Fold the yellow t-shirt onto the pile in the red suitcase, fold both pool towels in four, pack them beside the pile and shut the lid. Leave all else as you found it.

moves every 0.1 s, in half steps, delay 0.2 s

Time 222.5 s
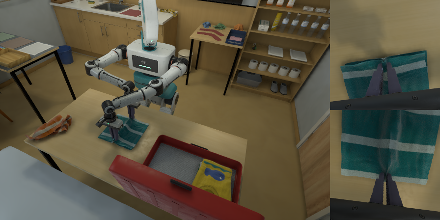C543 R447735479499600496408500540008e383660518 L426735432499600497408500540012e490664474

R499452498497500503500 L498452499495500504500
R499448498495500504500 L498446499495500504500
R498444499495500504500 L499444498496500501500
R498446499494500502500e500464506 L499446498496500501500
R499448496496502501500 L498448499496500501500e505466503
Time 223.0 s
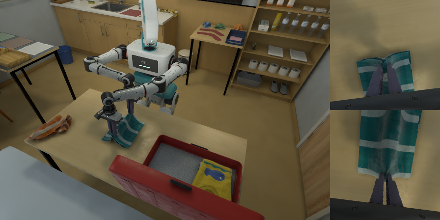C543 R446722478497600493408500540008e383653519 L426722431497600492408500540012e494657471

R499450498497502503500 L498452499496500501500
R499456498497500503500 L499456498497500503500
R499464498 L499464498
R499468498498500501500 L499466496498500501500
R499472498 L498472499
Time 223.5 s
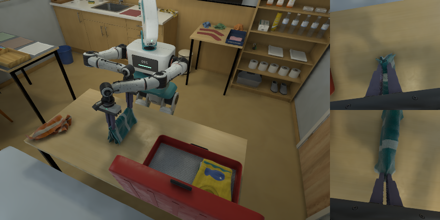C543 R446708478495599489408499540008e383645520 L426708431495599489408500540012e495649472

R499476498498500501500 L498476501496500501500
R500486500 L498486501
hold
hold
hold
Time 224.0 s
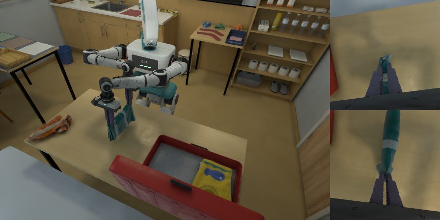C543 R446702478495599488408500540008e383641521 L425702431495599487408501540012e495646472

hold
hold
hold
hold
hold
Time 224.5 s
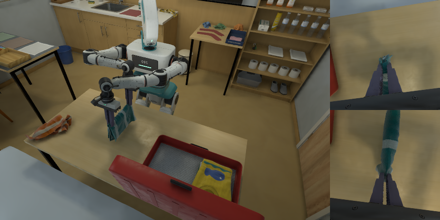C543 R446702478495599488408500540008e383641521 L425702431495599487408501540012e495646472

hold
hold
hold
hold
hold
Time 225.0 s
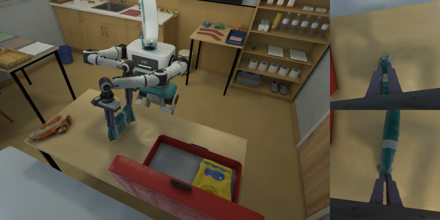C543 R446702478495599488408500540008e383641521 L425702431495599487408501540012e495646472

hold
hold
hold
hold
hold
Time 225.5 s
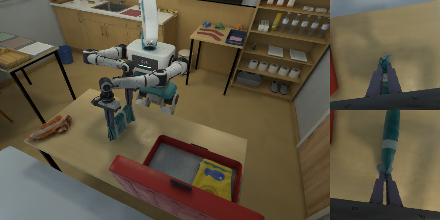C543 R446702478495599488408500540008e383641521 L425702431495599487408501540012e495646472

hold
R496496501499496502500 L503496497501496502500
R490492501499492502500 L507492496501492502500
R488490501499490502500 L509490495499490502500
R488490501497490503500 L509490495499490504500
R488490501497488505500 L512490497499488504500
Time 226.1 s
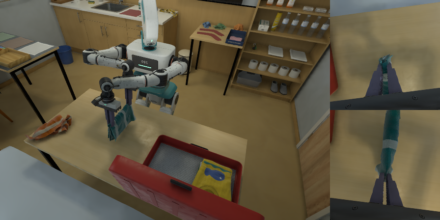C543 R445702478494599487408499538008e383641521 L426702430495599487407500538012e496645472

R486488502497486505500 L513488496499488504500
R484488502497484505500 L513486496499486504500
R482486501497484505500 L515486494499484504500
R480484502498482507500 L515486496499482504500
R478484502498480507500 L517484495500480506500e527486494
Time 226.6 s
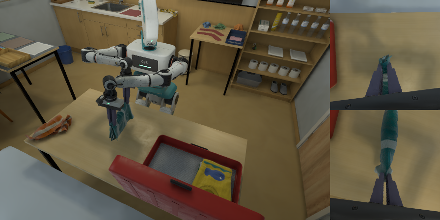C543 R441699478492598484404497527008e380640524 L429699429492599485404497527012e502644469

R477484500496476507500 L520482496500478506500e532486495
R475482499496474507500 L520482496498476507500e531486493
R472480497496474509500 L520482496498474507500
R472480497494474510500 L522480498498472509500
R474480497494470510500 L523480500498472509500
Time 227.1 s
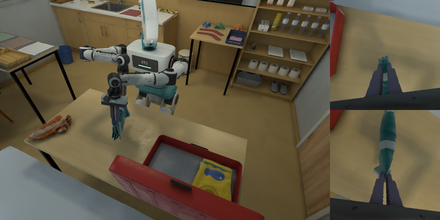C543 R435695478490597479401491508007e376638528 L434695428490598483401491509011e510641467

R472480496494468510500 L523480500498472509500
R471482494494470510500 L521482500498470509500
R473482493494468510500e480494524 L519482503499468511500
R473482493496466514500e483492521 L519482507499468513500
R473482493497466518500e488494516 L517482510499468517500
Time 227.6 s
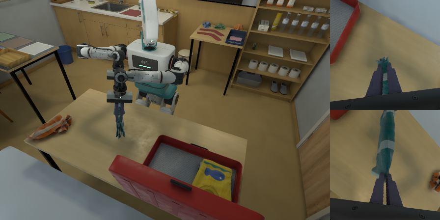C543 R427689477488595470404482479007e370637533 L440689427487596477404482479011e519638466

R474484489497468518500e489496513 L518484512497468518500
R474486489497468518500e489498513 L519486515499468517500
R473486487497468518500e488496516 L520486519499468517500
R475486486497470518500 L521486521499470517500
R477488486496472516500 L521488521498472515500e539488506
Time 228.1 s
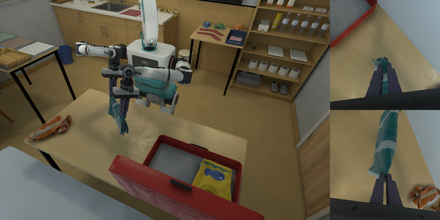C543 R420685475486592464417469454007e366636538 L445685430481594470416469455011e530636465

R480490487498472515500 L519490524500474515500
R482492488497474513500 L515492525499476513500
R484492486497478513500 L515492523499478513500
R486492487497480511500 L514492521499480511500
R488492489496482509500 L514494519499482511500
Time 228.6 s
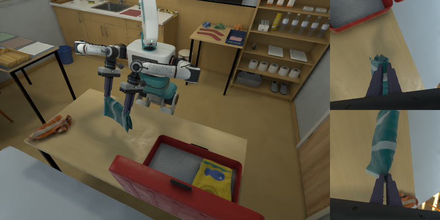C543 R414681471483588456440455433007e363636541 L450681437476589462439456434011e541634466

R489494491498484509500 L513494517500484508500
R489496491498486509500 L511494518500486506500
R489496491498486507500 L509496516500486506500
R492496492498488507500 L508498514500488506500
R493496491500488506500 L508498512500490506500
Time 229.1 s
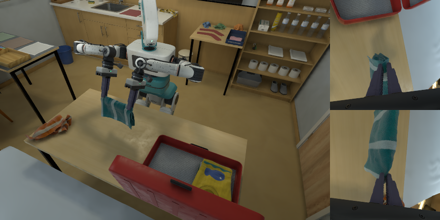C543 R410679468483586451456449426007e362637543 L454679442474587457456450426010e545633467

R494498493500490506500 L507498510500490506500
L504498507
hold
hold
hold
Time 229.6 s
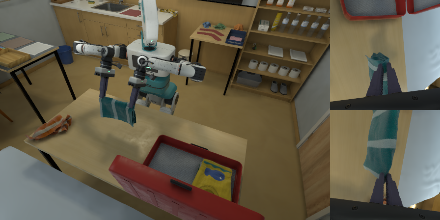C543 R408679466483584449466447423007e361637544 L456679445474585454466447422010e547633468

hold
R500498500500498500500
B500500504
B500500510
L500500500 B500500517
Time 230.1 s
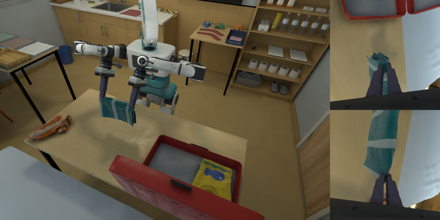C543 R408679466483584449466447423007e361637544 L456679445474585454466448422010e547633468

B500500523
R501500498 L502500499 B500500530
B500500536
B500500542
B500500548
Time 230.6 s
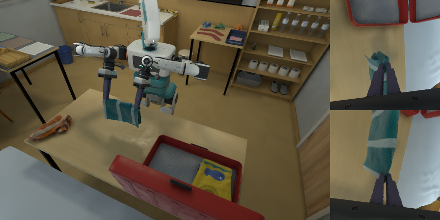C543 R416678461487584448472447420007e363637536 L465679443477585453471448420008e555633473

B500500554
L502500499498498501500 B500500558
B500500563
B500500567
R502500501 B500500571
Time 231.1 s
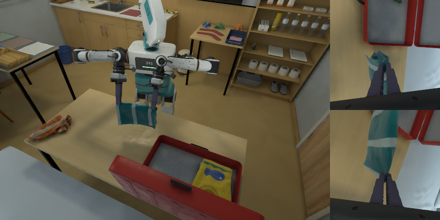C543 R439679450497584447488447416007e373637514 L490679442487585449487447416008e573633489

B500500574
B500500577
R500500500 L501498502 B500500579
B500500581
B500500583
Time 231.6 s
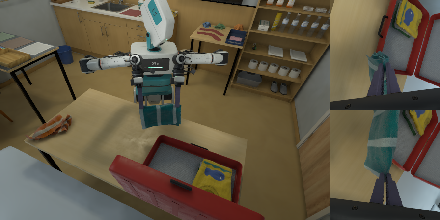C543 R475679443512585448511447416007e394637486 L526679450501585447511447416008e593633517

B500500584
B500500583
B500500583
L500500500 B500500582
B500500581
